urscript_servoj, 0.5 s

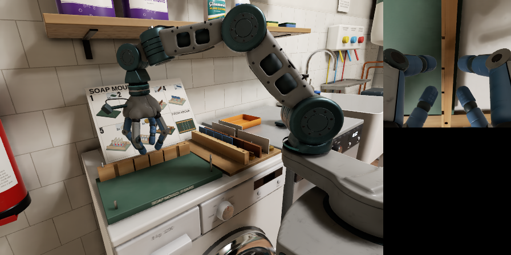R joints 20 -61 30 75 5 75 86, 565 229 93, 2 -1 -100, 64 -77 2, 47, tips 0 -33 157, 33 0 157, 0 33 157, -33 0 157. Torso joints 521. Base. Camera 7 466 327, 76 -57 -30, -61 -79 -7
servoj([0.3441, -1.0573, 0.5191, 1.3068, 0.0909, 1.3059, 1.4989])
rq_move(180)
set_thumb([0.000, -0.033, 0.157])
set_index([0.033, 0.000, 0.157])
set_middle([0.000, 0.033, 0.157])
set_ring([-0.033, 0.000, 0.157])
set_torso([0.521])
set_base([0.000, 0.000, 0.0000])

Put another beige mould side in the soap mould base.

servoj([0.6518, -1.3630, 0.1689, 1.7377, 0.0775, 1.0094, 1.0671])
set_index([0.034, 0.000, 0.157])
set_base([0.000, 0.000, -0.0003])
